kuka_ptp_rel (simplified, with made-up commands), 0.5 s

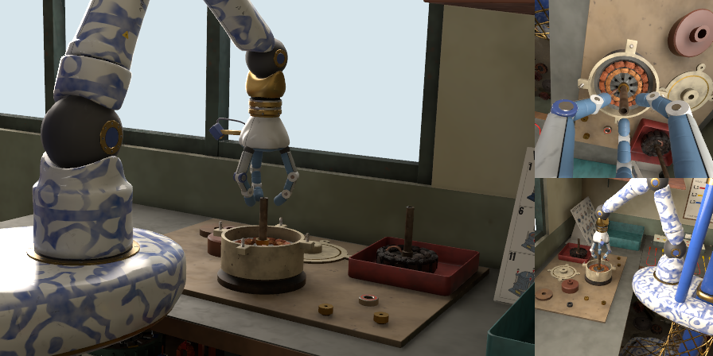R joints -25 19 -14 117 6 45 -2, 447 86 169, 0 0 -100, 99 15 0, 41, tips 0 -29 146, 23 14 146, -25 15 146. Torso joints 557. Base. Camera -406 -1039 473, 60 78 -19, 80 -60 3

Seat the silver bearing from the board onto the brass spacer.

PTP_REL {A1 5.97, A2 0.00, A3 -1.34, A4 -3.30, A5 0.28, A6 3.31, A7 -7.65}
GRIP(48.7)
SET_thumb({thumb_x 0.0, thumb_y -0.5, thumb_z 0.9})
SET_index({index_x 0.9, index_y -0.5, index_z 0.0})
